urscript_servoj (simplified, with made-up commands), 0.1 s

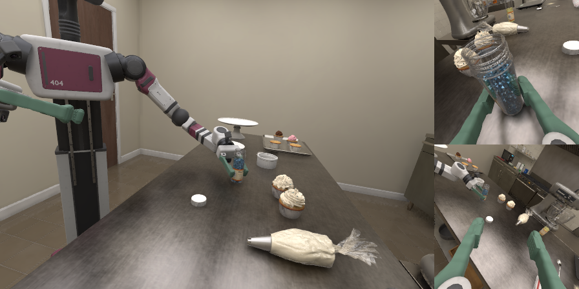R joints 51 12 57 -98 76 -80, 581 10 246, 20 94 -29, 97 -14 21, 76. L joints 7 45 54 -58 32 -87, 530 480 39, 90 -16 -41, -18 -98 0, 37. Torso joints 827. Camera 1045 44 318, -81 53 -27, 52 85 10
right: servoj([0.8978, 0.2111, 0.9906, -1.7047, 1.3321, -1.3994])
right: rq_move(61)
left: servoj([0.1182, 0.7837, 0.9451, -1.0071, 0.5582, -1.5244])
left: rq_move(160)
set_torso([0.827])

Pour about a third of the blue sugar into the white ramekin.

left: servoj([0.1153, 0.7894, 0.9527, -1.0051, 0.5571, -1.5082])
left: rq_move(175)
